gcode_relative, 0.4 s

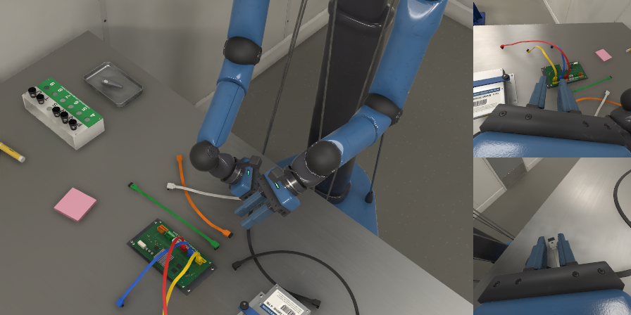R 430 67 20, -38 72 -58, 89 46 -1, 25. L 631 93 179, 68 -46 -58, -56 -83 0, 25. Camera 1510 569 1589, -55 -32 -77, -54 84 4

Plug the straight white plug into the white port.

T1 G91 G1 X0.1 Y-0.1 Z-1.3 A0.0 B0.0 C0.0 S0.0
